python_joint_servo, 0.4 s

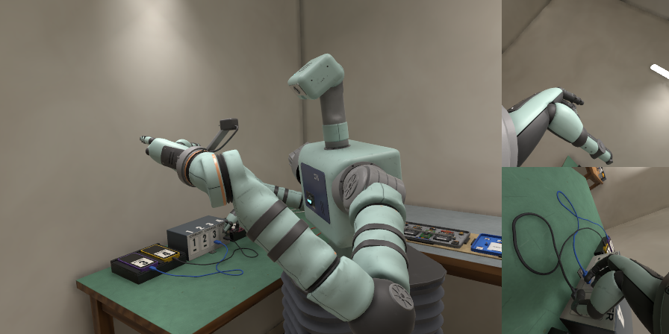R joints -27 35 39 122 94 -84 -36, 272 -489 54, 21 -27 -94, 78 63 -1, 10, tips 15 24 90, 15 55 91, 5 37 61. L joints 34 64 9 114 130 -44 66, 453 214 496, -7 -100 5, -98 6 -21, 61, tips 13 11 103, 13 -89 104, 5 -37 63. Torso joints 265. Base. Camera 431 950 566, -17 -97 -17, -98 18 -5
right.servo_j([-0.473, 0.609, 0.678, 2.137, 1.645, -1.466, -0.636])
right.gripper.move(0.010)
right.move_thumb(0.015, 0.024, 0.090)
right.move_index(0.015, 0.055, 0.091)
right.move_middle(0.005, 0.037, 0.061)
left.servo_j([0.589, 1.117, 0.156, 1.993, 2.276, -0.762, 1.159])
left.gripper.move(0.061)
left.move_thumb(0.013, 0.011, 0.103)
left.move_index(0.013, -0.089, 0.104)
left.move_middle(0.005, -0.037, 0.063)
torso.move(0.265)
base.move(0.000, 0.000, 0.000)

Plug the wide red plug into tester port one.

right.servo_j([-0.579, 0.703, 0.799, 2.321, 1.767, -1.512, -0.440])
right.gripper.move(0.018)
right.move_thumb(0.014, 0.018, 0.091)
right.move_index(0.014, 0.060, 0.092)
right.move_middle(0.005, 0.037, 0.062)
left.servo_j([0.587, 1.113, 0.154, 1.992, 2.275, -0.762, 1.156])
left.move_thumb(0.013, 0.010, 0.103)
left.move_index(0.014, -0.089, 0.104)
left.move_middle(0.005, -0.036, 0.063)
torso.move(0.266)
